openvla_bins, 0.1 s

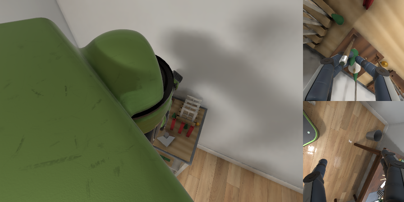R 406 717 579, 43 51 75, 90 -28 -33, 126, tips 0 -75 146, 12 74 147, -12 74 147. L 94 -4 1067, 7 58 81, -98 19 -5, 5, tips 0 12 145, 12 -9 146, -12 -12 147. Base. Head 68 55. Camera 998, 0 -58 -82

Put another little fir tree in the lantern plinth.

128 128 128 128 128 128 255 128 128 128 128 128 128 128 128 128 128 131 132 128 130 127 0 128 128 128 128 128 128 128 128 128 128 128 128 128 128
